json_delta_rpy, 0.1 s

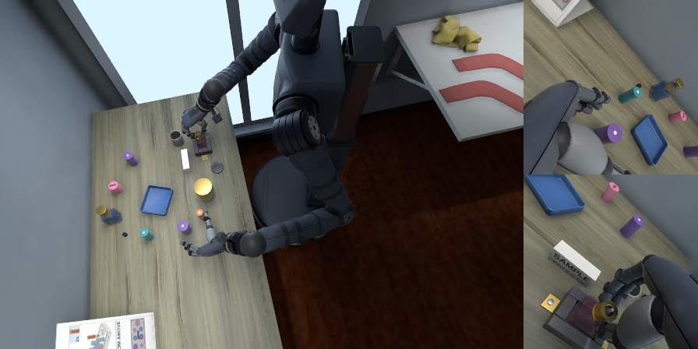R 426 25 96, 0 1 -100, 94 34 0, 19, tips 14 28 124, 24 62 125, 7 63 125, -10 43 56, -22 42 51. L 373 417 147, 64 -70 -32, -58 -71 40, 96, tips 15 12 123, 21 -106 124, 4 -106 125, -13 -107 122, -28 -104 102. Base. Camera 120 673 1107, 5 -43 -90, -100 -4 -3

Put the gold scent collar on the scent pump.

{"right": {"position": {"x": -0.2, "y": -0.6, "z": -0.3}, "rotation": {"roll": 0.1, "pitch": 0.1, "yaw": 7.2}, "grip": 0.25, "thumb": {"thumb_x": -0.1, "thumb_y": -1.9, "thumb_z": 0.0}, "index": {"index_x": 0.1, "index_y": 1.5, "index_z": -0.1}, "middle": {"middle_x": 0.3, "middle_y": 1.6, "middle_z": 0.0}}}
